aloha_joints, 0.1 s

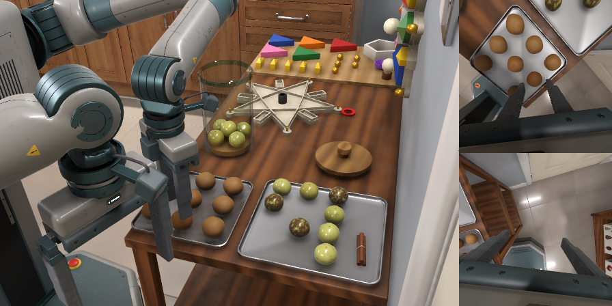R joints 102 41 -86 100 100 -99 76, 605 -222 166, 0 0 -100, -27 -96 0, 128. L joints 108 20 -107 111 102 -74 148, 517 32 69, 0 0 -100, 87 -49 0, 51. Torso joints 580. Base. Camera 925 -511 636, -39 73 -56, 90 44 -5
[1.888, 0.346, -1.868, 1.946, 1.786, -1.298, 2.580, 0.40, 1.772, 0.707, -1.506, 1.745, 1.753, -1.735, 1.335, 1.00, 0.580, 0.000, 0.000, 0.000]

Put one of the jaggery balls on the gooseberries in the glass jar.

[1.843, 0.341, -1.900, 1.961, 1.719, -1.262, 2.605, 0.40, 1.772, 0.708, -1.506, 1.745, 1.752, -1.735, 1.335, 1.00, 0.580, 0.000, 0.000, 0.000]
